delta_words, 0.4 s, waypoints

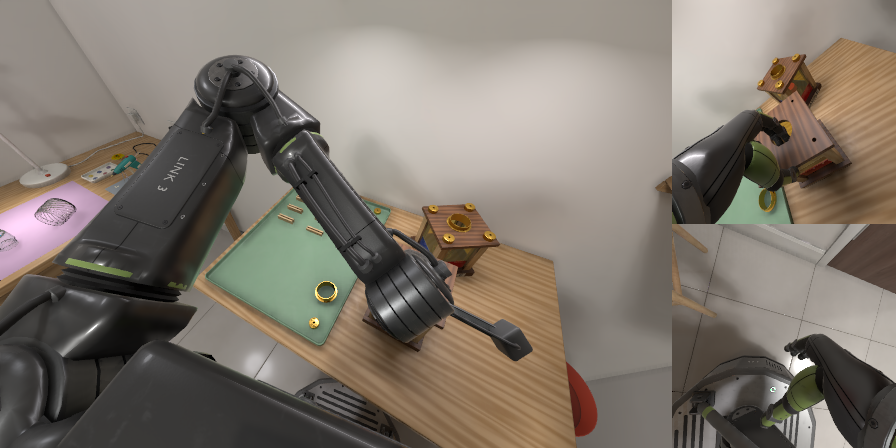R 267 979 -258, -37 77 52, 51 64 -57, 96, tips 15 -12 123, 21 106 124, 4 106 125, -13 107 122, -28 104 102. L 136 400 181, 1 100 2, -50 2 -87, 39, tips 15 -18 124, 23 -72 125, 6 -72 125, -10 -42 56, -22 -42 51. Base. Head 19 48. Camera 1424, 0 74 67, 100 0 0

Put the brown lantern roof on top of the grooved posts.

R right 0 tipaway 0i500500500r500500500 L down 3 away 1 tipaway 0 close 14t502473493i499513497m499514495r500500501l500500500 B500500500
